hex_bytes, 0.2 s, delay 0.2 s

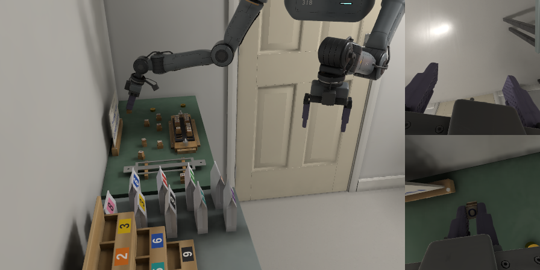R -356 695 1550, -37 93 -4, -10 0 99, 15. L 334 482 920, 0 100 0, -95 0 30, 94. Base. Camera 773, -1 48 87, 100 2 0

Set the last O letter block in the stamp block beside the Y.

6B462B7608038017F3E7D800800800800800800000800800800
